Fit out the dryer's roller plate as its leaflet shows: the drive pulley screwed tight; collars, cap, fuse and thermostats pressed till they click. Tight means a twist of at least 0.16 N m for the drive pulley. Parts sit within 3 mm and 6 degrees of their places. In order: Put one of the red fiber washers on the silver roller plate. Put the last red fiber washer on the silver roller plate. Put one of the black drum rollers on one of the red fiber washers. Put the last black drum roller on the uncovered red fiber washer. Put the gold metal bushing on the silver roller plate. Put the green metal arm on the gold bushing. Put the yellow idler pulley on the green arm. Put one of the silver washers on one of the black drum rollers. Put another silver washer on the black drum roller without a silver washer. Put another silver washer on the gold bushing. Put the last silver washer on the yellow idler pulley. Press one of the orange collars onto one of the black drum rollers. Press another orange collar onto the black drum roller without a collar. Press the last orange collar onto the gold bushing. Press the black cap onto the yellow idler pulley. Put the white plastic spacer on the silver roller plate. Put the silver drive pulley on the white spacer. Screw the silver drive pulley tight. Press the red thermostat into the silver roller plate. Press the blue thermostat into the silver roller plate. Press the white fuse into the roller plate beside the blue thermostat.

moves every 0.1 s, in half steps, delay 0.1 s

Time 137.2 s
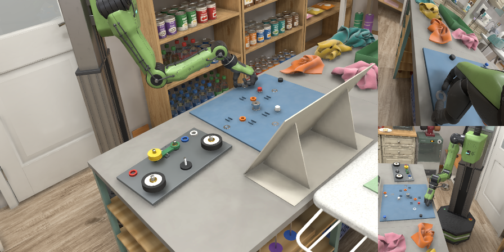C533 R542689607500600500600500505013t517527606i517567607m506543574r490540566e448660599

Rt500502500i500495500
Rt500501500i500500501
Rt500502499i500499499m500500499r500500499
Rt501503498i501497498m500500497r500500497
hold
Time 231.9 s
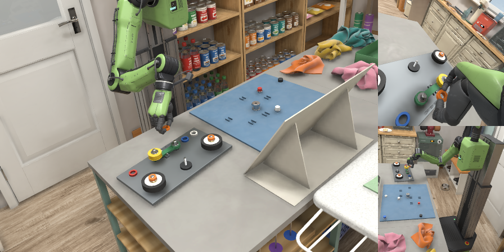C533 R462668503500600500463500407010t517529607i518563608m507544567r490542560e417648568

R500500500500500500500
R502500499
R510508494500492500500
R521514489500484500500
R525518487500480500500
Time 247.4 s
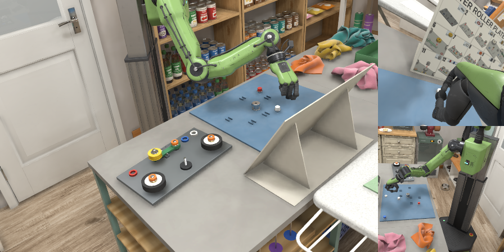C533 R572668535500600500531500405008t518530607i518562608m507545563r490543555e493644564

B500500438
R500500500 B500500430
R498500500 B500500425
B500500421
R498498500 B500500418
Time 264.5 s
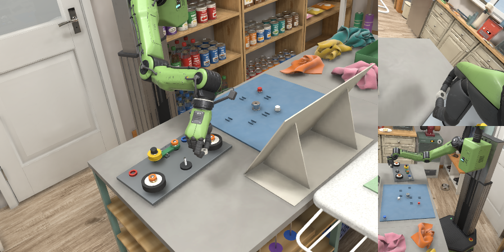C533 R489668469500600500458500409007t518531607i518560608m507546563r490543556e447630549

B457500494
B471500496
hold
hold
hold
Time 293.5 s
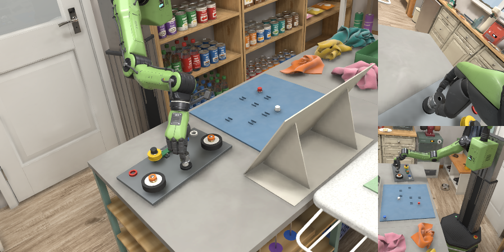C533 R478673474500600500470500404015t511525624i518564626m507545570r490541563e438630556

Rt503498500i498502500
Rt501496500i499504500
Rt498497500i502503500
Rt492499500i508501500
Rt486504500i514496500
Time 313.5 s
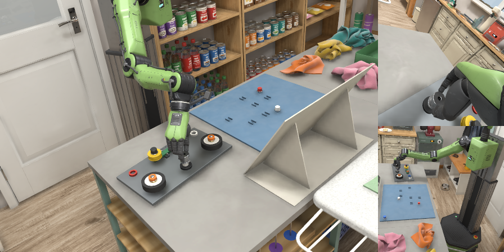C533 R478673474500600500470500404021t510521624i520569626m507545570r490541563e438630556

Rt490509500i510492500
Rt499510500i502491499
Rt507511500i495489498
Rt509511499i492488497
Rt510507500i494491498
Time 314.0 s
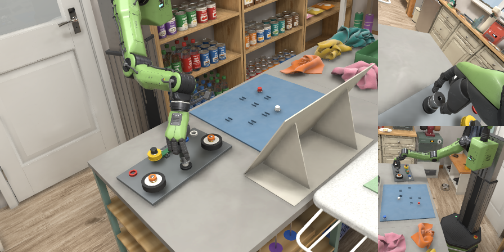C533 R478673474500600500470500405005t499532624i531558625m507545570r490541563e438630556

hold
Rt511506499i494492497
Rt512507499i493492497
Rt513507498i492492496
Rt513508498i493492496
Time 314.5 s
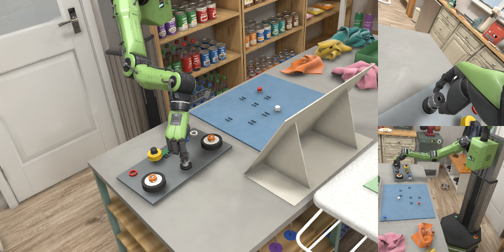C533 R478673474500600499470500404009t502529625i527561626m507545570r490541563e438630556

Rt513510497i494491496
Rt511511497i494490496
Rt509512497i496489497
Rt504500500i497501500
Rt502497500i499504500
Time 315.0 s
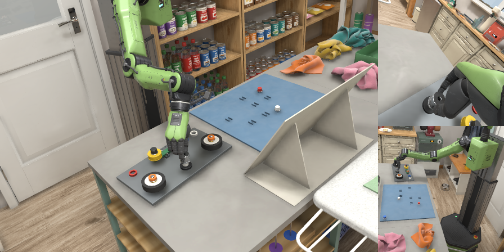C533 R478673474500600500470500404015t513524625i516565626m507545570r490541563e438630556

Rt500496500i500504500
Rt495498500i505502500
Rt488502500i512498500
Rt484506500i515494500
Rt486508500i513492500
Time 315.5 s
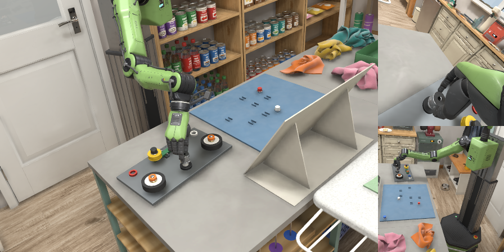C533 R478673474500600500470500404019t507522625i523567626m507545570r490541563e438630556

Rt495509499i505492499
Rt504511499i497490498
Rt510512499i493488497
Rt511507500i494491498
hold
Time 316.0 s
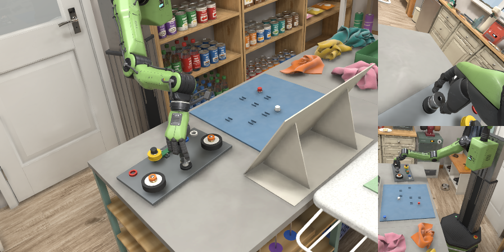C533 R478673474500600500470500405005t499532624i530558626m507545570r490541563e438630556

Rt510506500i494492497
Rt511507499i493492497
Rt512507498i492492496
Rt513508498i492492496
Rt513509497i493491496
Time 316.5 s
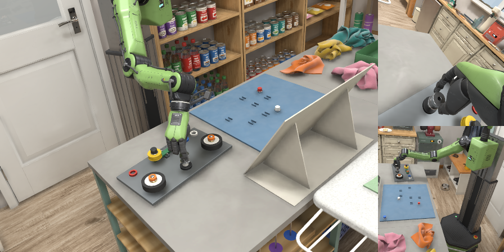C533 R478673474500600500470500404010t503528625i526561626m507545570r490541563e438630556

Rt512511497i494490496
Rt511512497i496489497
Rt505500500i497500500
Rt503498500i499503500
Rt501496500i500504500
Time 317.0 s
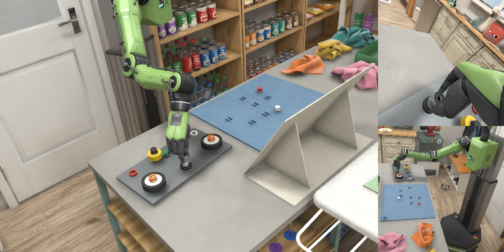C533 R478673474500600500470500404016t514524625i515566626m507545570r490541563e438630556

Rt497497500i503503500
Rt491500500i509500500
Rt485505500i514495500
Rt485508500i514492500
Rt491509499i508492499
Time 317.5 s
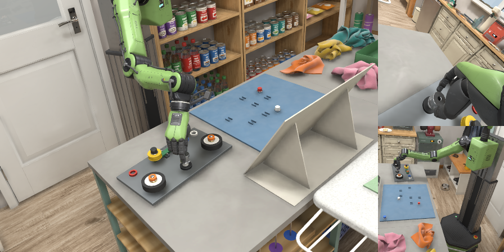C533 R478673474500600500470500404019t506522625i524567626m507545570r490541563e438630556

Rt500510499i500491498
Rt507512499i494489497
Rt509511499i493489497
Rt510507500i494491498
Rt510506500i494492498
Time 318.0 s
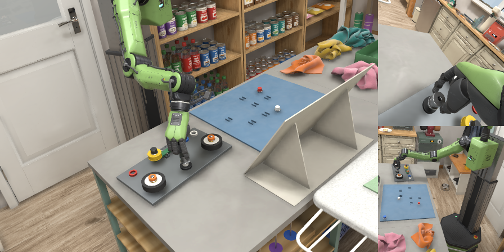C533 R478673474500600500470500405005t499532624i530558626m507545570r490541563e438630556

Rt511506499i493492497
Rt512507498i493492496
Rt513508498i493492496
Rt513509498i493491496
Rt513510498i494490497
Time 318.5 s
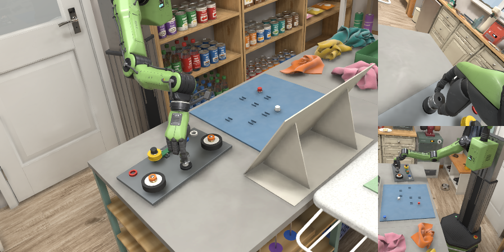C533 R478673474500600500470500404012t505527624i523563626m507545570r490541563e438630556

Rt511511497i495489497
Rt509512497i497489497
Rt503499499i497502499
Rt501496500i499504500
Rt499496500i501504500
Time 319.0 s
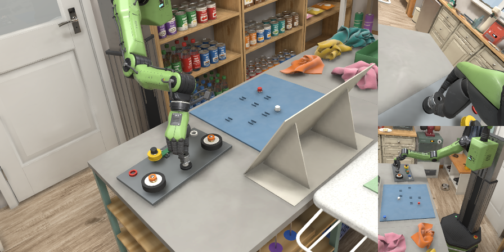C533 R478673474500600500470500404017t514523624i515566626m507545570r490541563e438630556

Rt494499500i507502500
R500500500t487503500i513498500
Rt484507500i515493500
Rt488509500i511492500
Rt497510500i503491499
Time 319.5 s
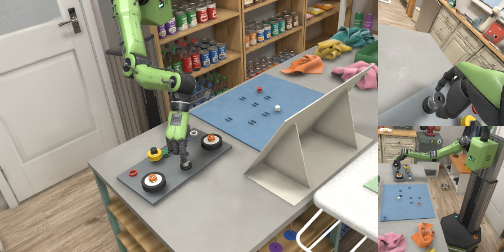C533 R478673474500600500470500405017t502524625i527566626m507545570r490541563e438630556

Rt505511499i496489498
Rt509512499i493488497
Rt510507500i494491498
Rt510507500i494492497
Rt511506499i494492497
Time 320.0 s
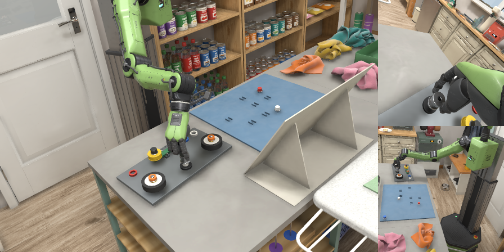C533 R478673474500600500470500405005t499532625i530559626m507545570r490541563e438630556

Rt511507498i493492496
Rt513507498i493492496
Rt513509498i493492496
Rt513510498i493491497
Rt512511497i494490497
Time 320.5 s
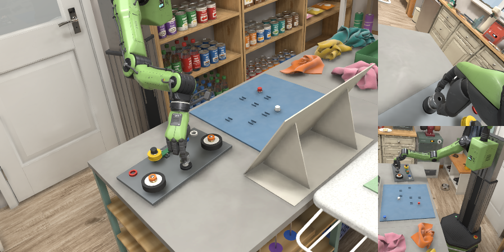C533 R478673474500600500470500404013t506526625i523563626m507545570r490541563e438630556

Rt510512497
Rt504500499i497500499
Rt502497500i499503500
Rt501496500i500504500
Rt496498500i504503500
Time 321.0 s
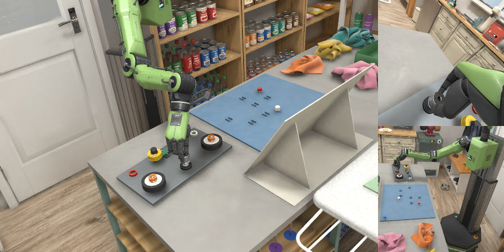C533 R478673474500600500470500404018t514523625i515566626m507545570r490541563e438630556

Rt489501500i510500500
Rt484506500i514495500
Rt486508500i514492500
Rt493509499i507491499
Rt502510499i499490498
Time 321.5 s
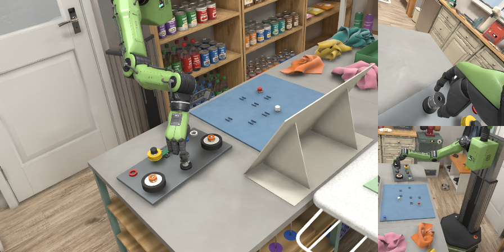C533 R478673474500600500470500404012t498527625i532563626m507545570r490541563e438630556

Rt508512499i493488497
Rt510508500
Rt510507500i494492498
Rt510506499i494492497
Rt511506499i493492497
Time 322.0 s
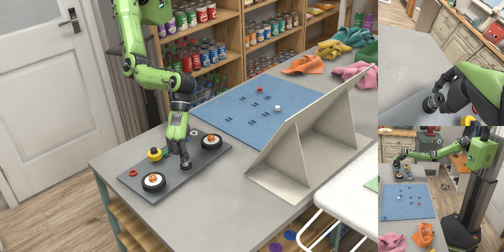C533 R478673474500600500470500405005t500531624i530559626m507545570r490541563e438630556

Rt512507498i493492496
Rt513508498i493492496
Rt513509498i493491497
Rt513511498i494490497
Rt511512497i495489497
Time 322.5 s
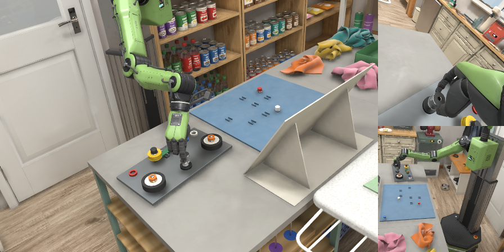C533 R478673474500600500470500404013t507526624i522563626m507545570r490541563e438630556

Rt505500499i496500499
Rt503498499i498502499
Rt501496500i499504500
Rt499498500i502503500
Rt492500500i508501500
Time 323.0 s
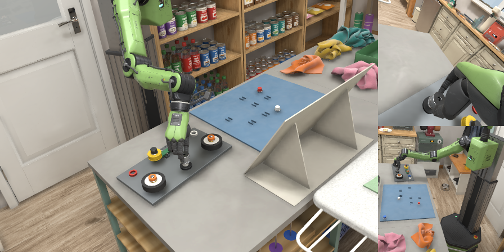C533 R478673474500600500470500404020t514522624i515567626m507545570r490541563e438630556

Rt486504500i514497500
Rt484508500i515493500
Rt490509500i510492500
Rt498510500i501491499
Rt507511500i495489498
